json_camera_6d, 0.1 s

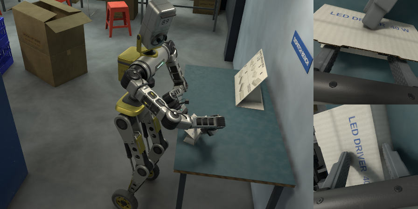R 253 144 1883, -40 23 89, 64 76 9, 53. L 194 126 1908, 59 79 14, -48 49 -73, 76. Base. Camera 1257, 5 -81 -58
{"right": {"position": [0.253, 0.144, 1.883], "rotation": [0.657, -0.607, 0.447, 0.642, 0.762, 0.092], "gripper": 0.053}, "left": {"position": [0.194, 0.126, 1.908], "rotation": [0.643, -0.365, -0.673, -0.484, 0.488, -0.727], "gripper": 0.076}, "base": [0.000, 0.000, 0.000]}

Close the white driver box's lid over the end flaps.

{"right": {"position": [0.251, 0.145, 1.884], "rotation": [0.634, -0.633, 0.446, 0.698, 0.716, 0.024], "gripper": 0.053}, "left": {"position": [0.173, 0.116, 1.914], "rotation": [0.722, -0.248, -0.646, -0.484, 0.487, -0.727], "gripper": 0.076}, "base": [0.000, 0.000, 0.000]}
